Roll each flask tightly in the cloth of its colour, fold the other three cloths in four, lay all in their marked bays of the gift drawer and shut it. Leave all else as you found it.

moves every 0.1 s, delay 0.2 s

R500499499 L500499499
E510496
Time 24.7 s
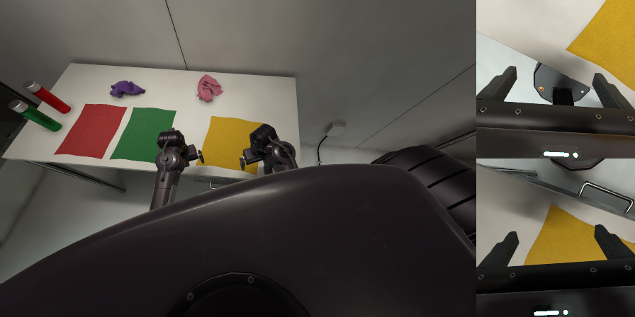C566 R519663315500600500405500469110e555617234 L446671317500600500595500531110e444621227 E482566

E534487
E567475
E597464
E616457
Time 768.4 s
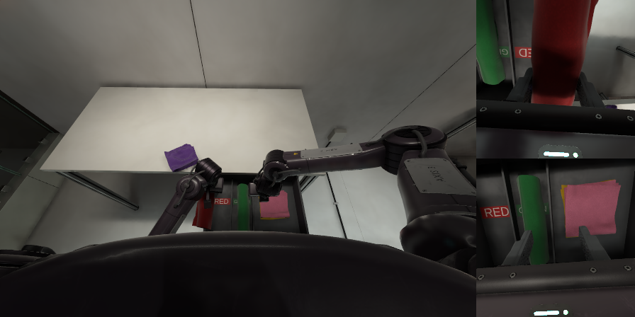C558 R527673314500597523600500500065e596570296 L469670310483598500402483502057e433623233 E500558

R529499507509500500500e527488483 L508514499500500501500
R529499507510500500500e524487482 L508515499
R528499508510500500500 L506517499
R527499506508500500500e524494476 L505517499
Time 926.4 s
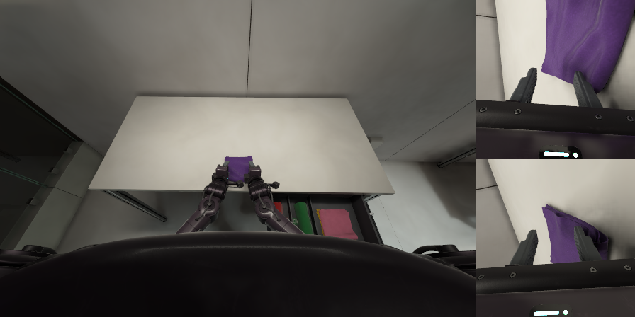C558 R515681349491556582497583444052e569622233 L487681349515556581498582443052e436623230 E500558

R500504487 L500502488499499500500
R501505487 L500502488
R501505488 L500502489
R500504488498499499500 L499502489
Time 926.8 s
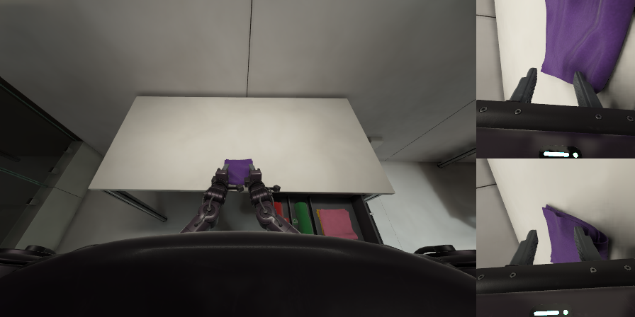C558 R515681344490556582498583444052e570622230 L487681345515556581499582443052e436622226 E500558

R500505487 L499502488500499500500
R501504487 L499502488
R501504487 L500502488
R500504487499499500500 L500502488
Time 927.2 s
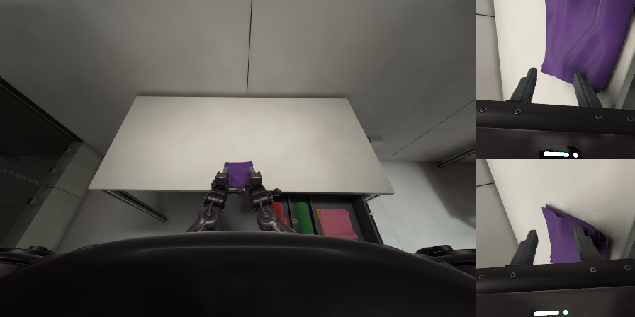C558 R516681340489556582499582443052e572621228 L487681340514556582500583444052e435622223 E500558

R500504487 L500502488
R500504487 L499501488499499501500
R500504487 L499502488
R500504489 L500502491
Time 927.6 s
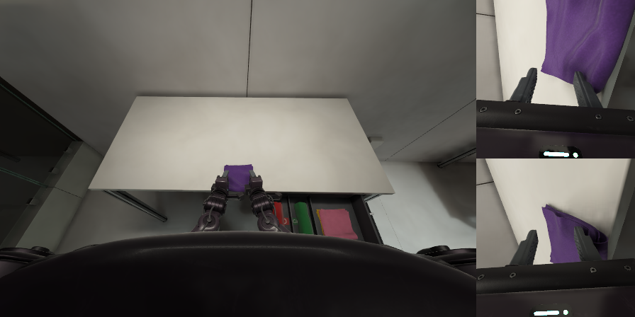C558 R516681336489556582499582443052e573621225 L487681336514556582500583444052e434621220 E500558

hold
hold
hold
hold
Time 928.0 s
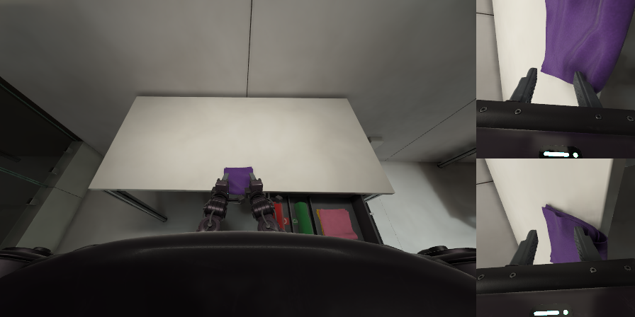C558 R515681334489556582499582443052e574620224 L487681333513556582500582443052e434620219 E500558

L499501498
R501503498
L499501499
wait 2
R501503496 L499501497
R501503494499499499500 L499501495500499500500
R501503493 L499501493
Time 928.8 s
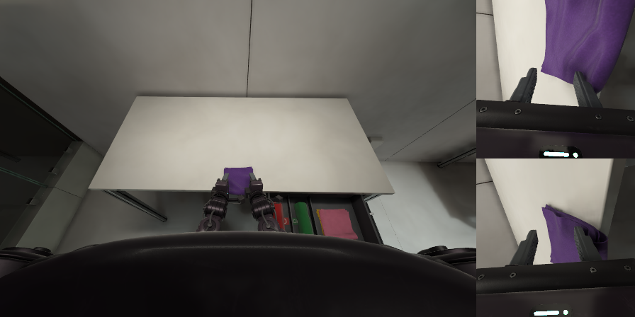C558 R516681333489556582499582443052e574620224 L487681333513556582500582443052e434620218 E500558

R501503492499499500500 L500501492500499500500
R500503493 L500501494
R500504496499499500500
hold
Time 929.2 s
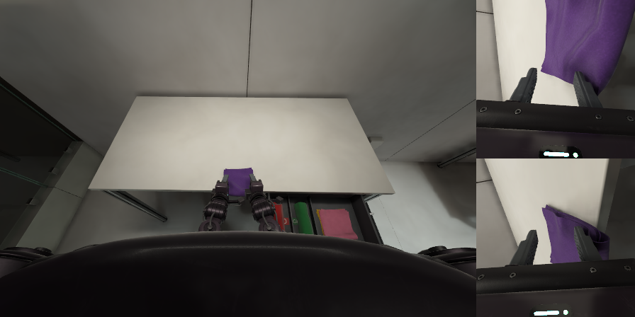C558 R516681331488556582500582443052e575619222 L487681331512556582501582443052e434620217 E500558

hold
hold
R500502498 L499500499
R500501498 L499498499
R500498498 L499495499
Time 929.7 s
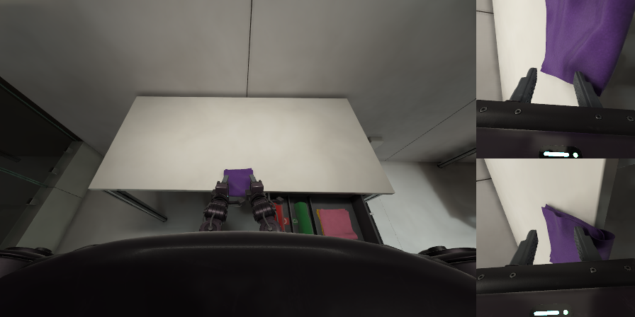C558 R516681331487557581500582443052e575619223 L487681331512556582501582443052e434620217 E500558

R501493497 L500491499
R501489497 L500487498499500500500
R500486496500501500500 L500486497
R500488493 L500488496
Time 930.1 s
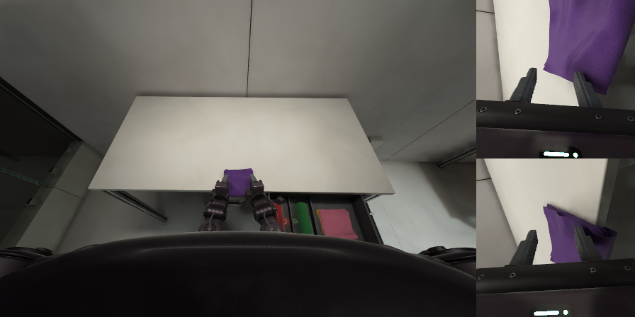C558 R516678330487557581500582442053e577619221 L487678330512557581500582442053e433619215 E500558

R500491490 L500491493
R500495487 L500495489
R500497485500501499500 L500497486
R500498484 L500498484500501500500
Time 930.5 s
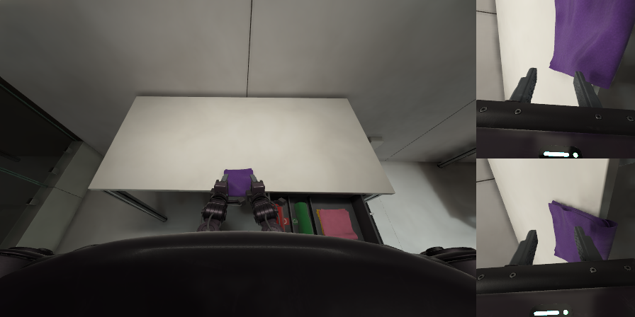C558 R516674327488557581500582442053e578618218 L487674327512557581500582442053e432618213 E500558

R500499485 L500499484
R500500485 L500500484
R500499485 L500500484
R500501484 L500500485
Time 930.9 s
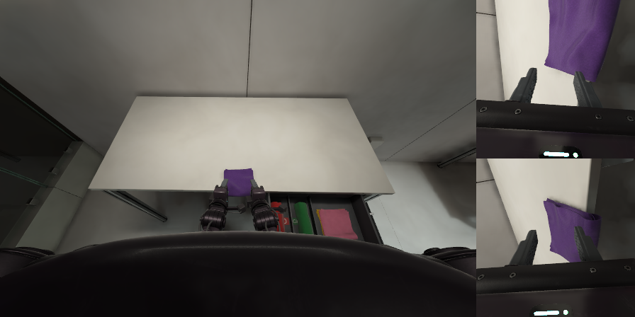C558 R516674320489558581500582442053e579616215 L487673320513558581500581442053e430616209 E500558

R500503485501501500500 L500502486
R500506487 L500506487501500500500
R500509488 L500510488
R500511490501500500500 L500512491501501500500
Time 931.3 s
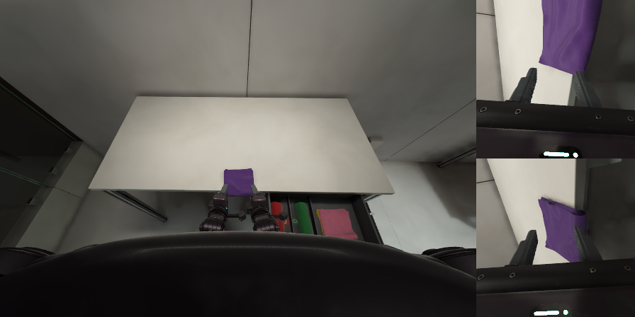C558 R516675314489557581500582443053e579615211 L487675315513557581500582442053e428614205 E500558

R500512492 L500512493
R500514495 L500513495501500500500
R500514498501500500500 L501514497501500500500
R500514500502501500500 L500514501501500500500
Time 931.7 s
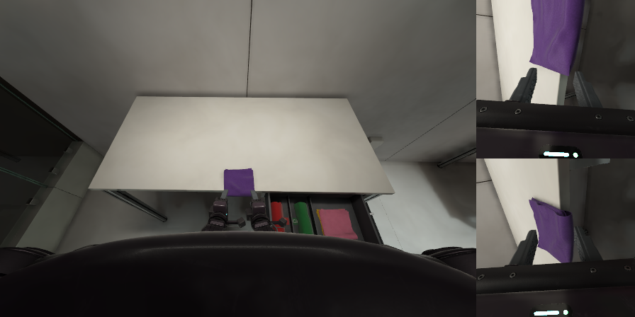C558 R516681311489556582500582443053e579615210 L487680311513556582500583444053e428614205 E500558

R500513502 L499513503501500500500
R499513505501500500500 L499513505502501500500
R500512507502500500500 L500513506
R500509509 L500509510501500500500
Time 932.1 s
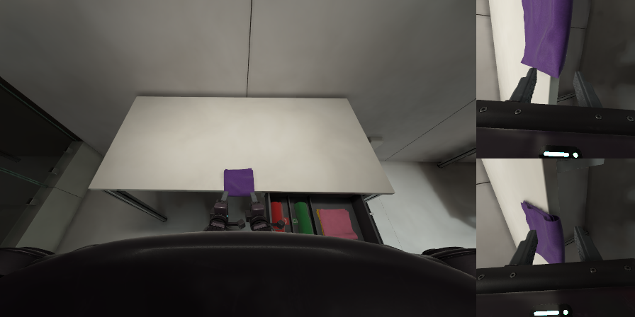C558 R516687312490554583499584445053e576616212 L487687313514554583499584445053e430616208 E500558

R499505512 L500505512
R500502513 L500502513
R500500513 L499501512
R500500511 L499499511
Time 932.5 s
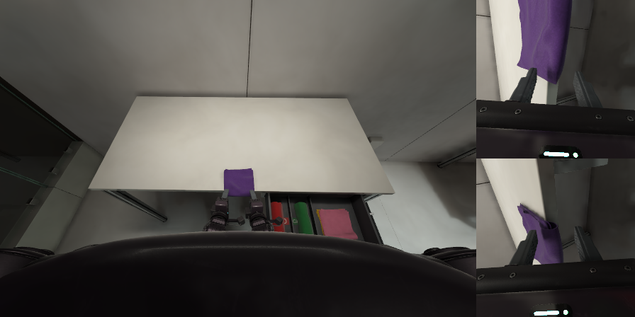C558 R516690317490553584499584446053e574618216 L487690318514553583499584446053e432618212 E500558

R500500508 L500500509
R500499505 L500500505
R500499502 L500499502
R500500501
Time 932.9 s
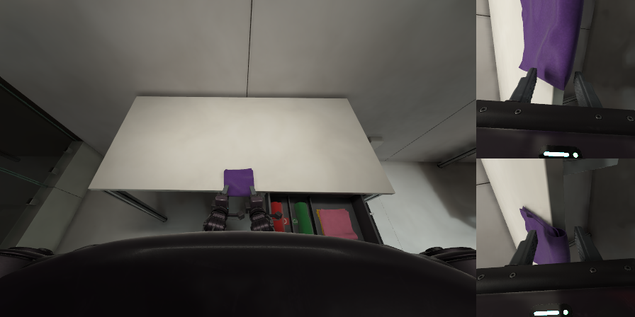C558 R516690321490553584499584446053e573619218 L487690322514553583499584446053e432619214 E500558

L500499500
hold
hold
hold
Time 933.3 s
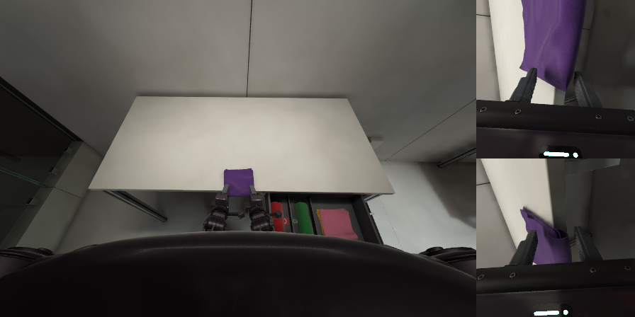C558 R516690322490553584499584446053e573619219 L487690323514554583499584446053e432619215 E500558

hold
hold
L500500499
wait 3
R499499499501500500493 L500499499501500500493
hold
R500499498 L500499498
R500498497 L500499497
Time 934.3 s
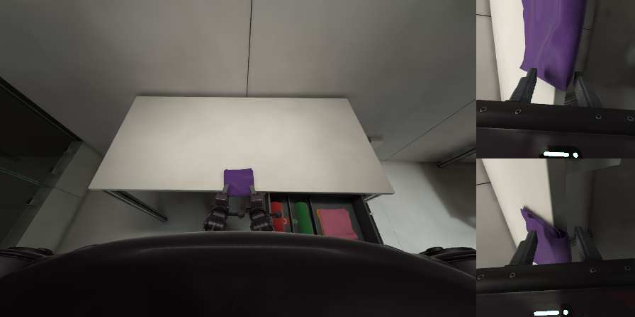C558 R516690322490553584499585447050e573619219 L487690323514553584499585447053e432619215 E500558

R500497497500500500493 L500498496
R500497496 L500497496500500500493
R500497496501500500493 L500498497
L500499498501500500493
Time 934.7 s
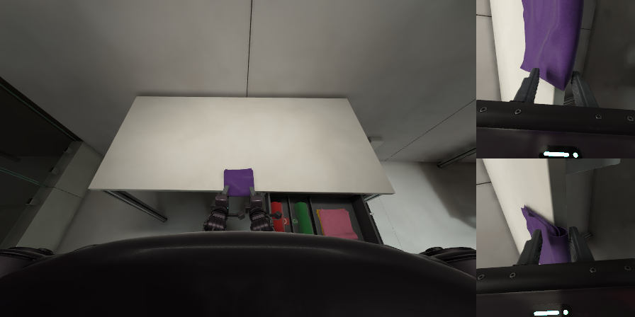C558 R516689321490553584499585447039e573619218 L487689322514553584499585447039e432619214 E500558

R500498499500500500493 L500499498
L500499498500500500493
R500499498500500500493
L500499499500500500493
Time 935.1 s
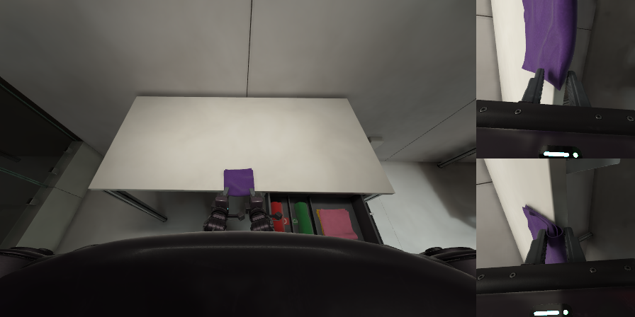C558 R516689320490552585499585447025e573619217 L487689321514553584499585447025e432618213 E500558

R500500499500500500493
L500499499500500500493
R500499500500500500496
R500499499 L500500499501500500496
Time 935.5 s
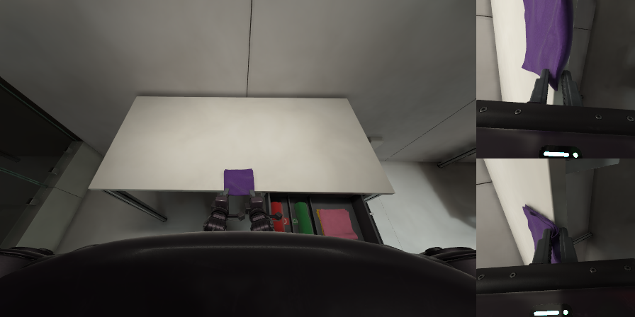C558 R516689320490553584499585447011e573619217 L487689321514553584499585447012e432618213 E500558

R500502498500500500497
L500501499500500500497
hold
hold
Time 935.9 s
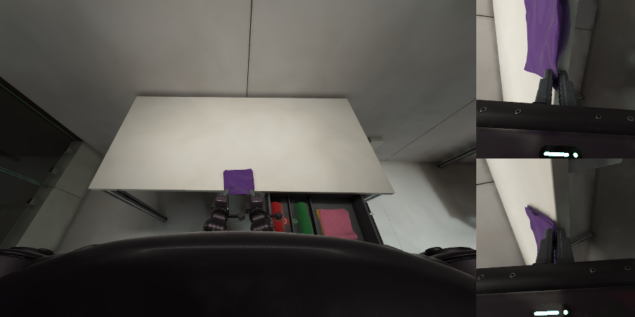C558 R516688321490551585499586448005e573619218 L487688321514551585499585448007e432618214 E500558

R500501498 L499500499
R500499497499500500504 L499498498
R500496497 L499495497499501501497
R501492497499500500500 L500491497
R501487496 L500487496499500500500
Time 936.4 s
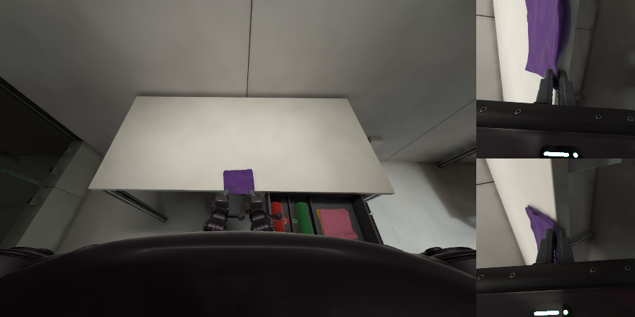C558 R516688320490552585498585447005e574618217 L487688321514552584499585448006e431618213 E500558

R501485495500500499500 L499485495
R501485494499500499500 L499484495499500500500
R500484495499500500500 L500484495499500500500
R500484495499500500500 L500484495499500500500
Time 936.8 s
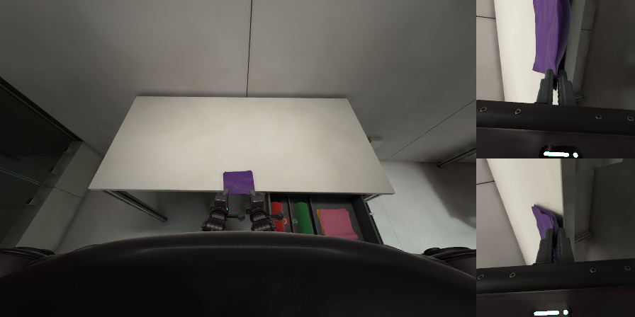C558 R516682318490553584499584446005e576617214 L487682319514553583498584447006e429617210 E500558

R501484495 L499484495499500500500
R500484495499500500500 L499484495
R500484495 L500484495499500500500
R501484494 L500484494
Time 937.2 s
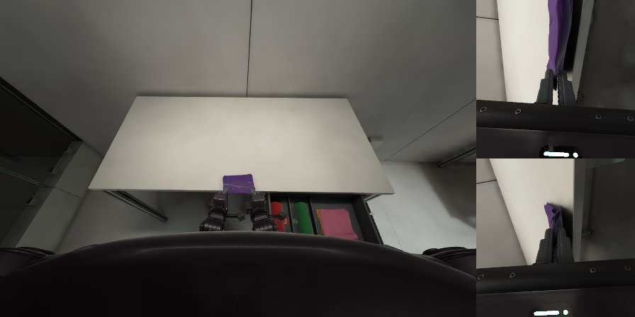C558 R516675317489555583499583445005e579615212 L487675317515555582498583445006e427615207 E500558

R501485494499500500500 L500485494499500501500
R500485494 L499485494498499501500
R500485493499501500500 L499484493e501496491
R501485492499501500500 L500484492499500500500e500495490
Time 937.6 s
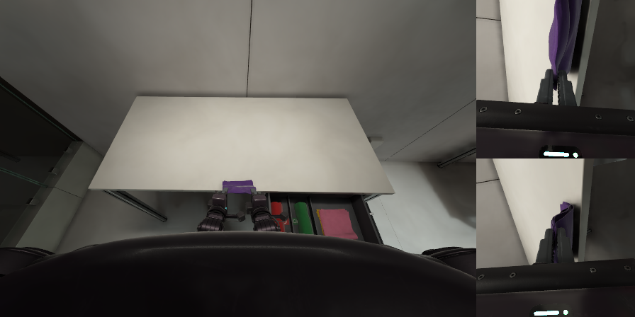C558 R516668315489556582499583443005e581614210 L487668315514556581498582443006e426614205 E500558

R501485491498500500500 L500486491499500500500
R500486490 L500487490499500500500
R500488489499500499500 L499488489498500500500
R500489488499501500500 L499489488
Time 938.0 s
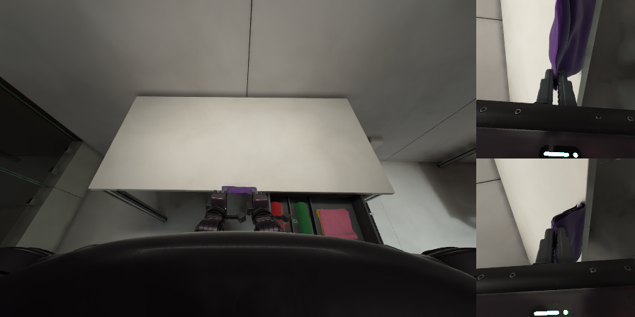C558 R516662311489558581499581441005e582612207 L487662312514558580498581442006e425611201 E500558

R501491487498501500500 L500491487499500500500
R501493488 L500493488499499500500
R500494491 L500494490499499500500
R501496494500500500500 L500496494
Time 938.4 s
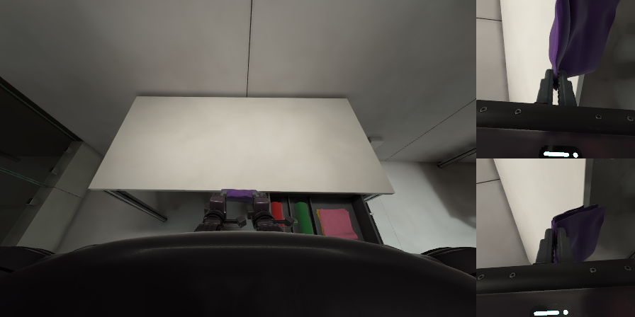C558 R516658306489560579499580440005e582610204 L487657307515560579498580440006e425609198 E500558

R500498496 L499498496
hold
R500500499
hold
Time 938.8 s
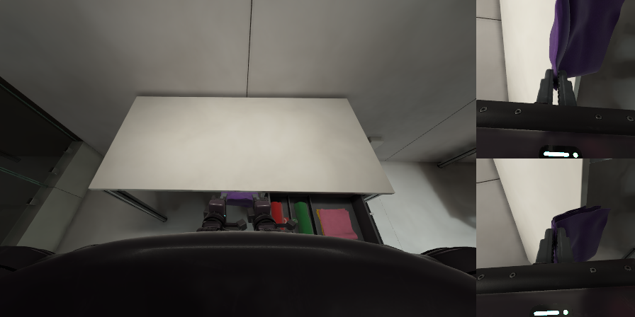C558 R516656304489560579499580440005e583609203 L487656304514560579498579439006e424608196 E500558

hold
hold
hold
hold
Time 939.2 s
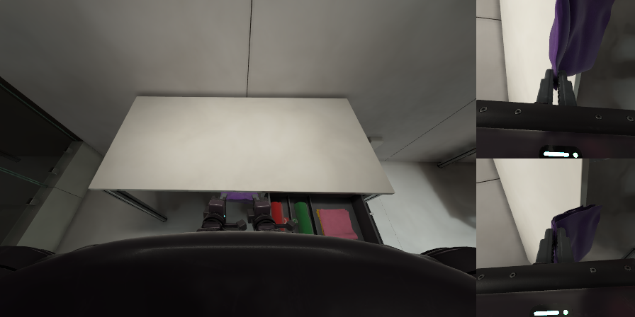C558 R516656303489560579499580439005e583609203 L487656304514560579498580439006e424608196 E500558

hold
hold
hold
hold
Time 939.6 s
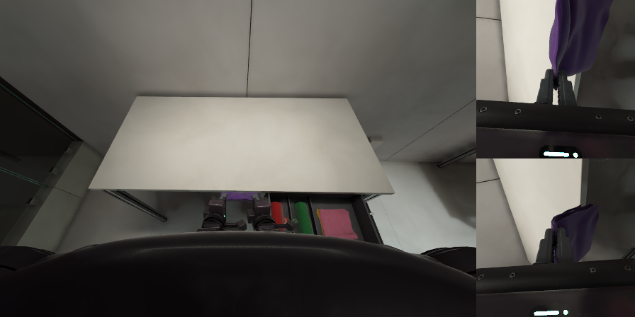C558 R516656303489560579499580439005e583609203 L487656304514560579498580439006e424608196 E500558

hold
hold
hold
hold
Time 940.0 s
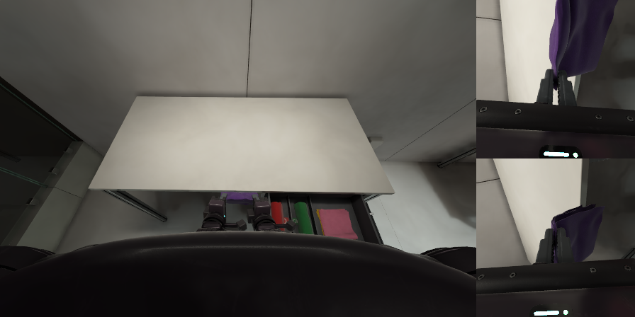C558 R516656303489560579499580439005e583609203 L487656304514560579498580439006e424608196 E500558

hold
hold
B498498500
B489491499
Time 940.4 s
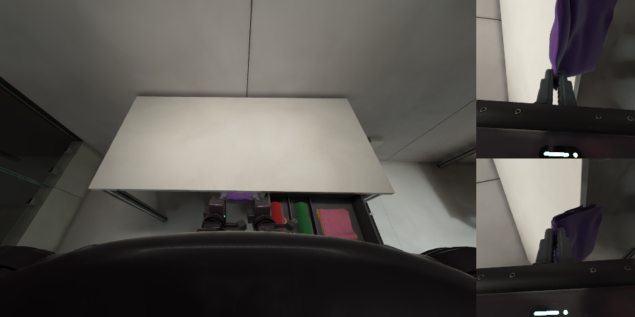C558 R516656303489560579499580439005e583609203 L487656304514560579498580439006e424608196 E500558

B477480498
R504498495500500500500 L503498495500500501500 B468471498
B463466498
B462466498
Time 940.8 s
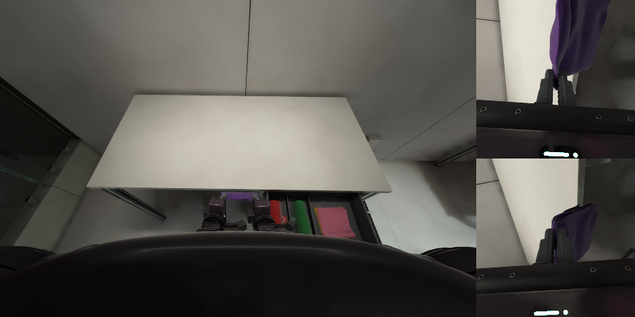C558 R517656302490561579499579439005e588609198 L488656303515561578499579439006e429607191 E500558

B467471498
B476479498
B489490499
B498495500
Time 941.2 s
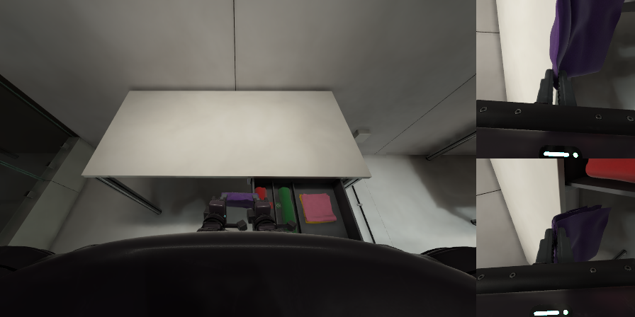C558 R515656304489560579499580440005e581610204 L486656305514560579498580440006e423608198 E500558

B501491500
B500481500
B499471500
B498462500
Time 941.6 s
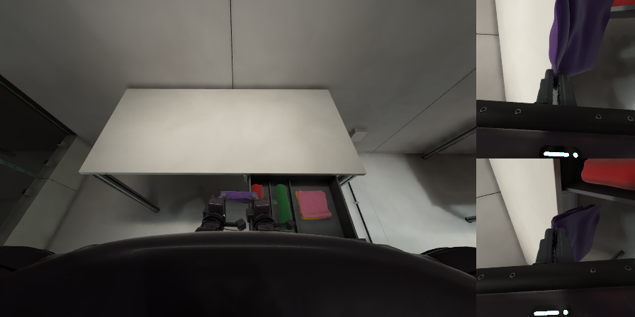C558 R517656303490561579499579439005e587609202 L488656304515561578498579439006e428608196 E500558

B498454499
B497449499
B497446500
B498443500
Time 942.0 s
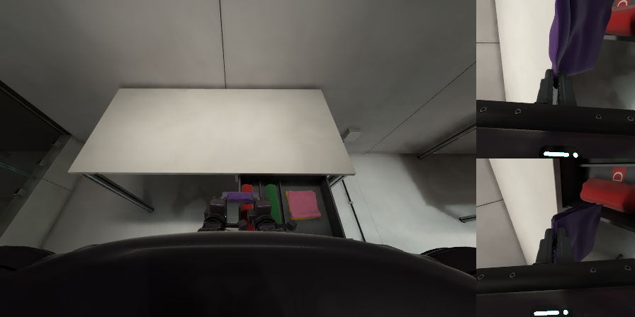C558 R516656304489560579499579439005e586609203 L488656304514560578498579439006e428608197 E500558

B498442500
B497442500
B497444499
B498447499
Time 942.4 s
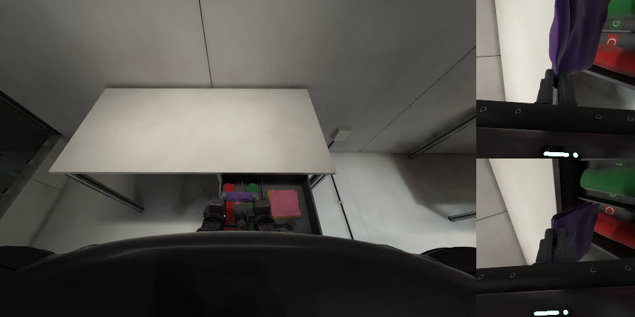C558 R516656303489561579499579439005e586609202 L487656304514561578498579439006e428608196 E500558

B498453500
B498459500
R497500500 B499466500
B499475500
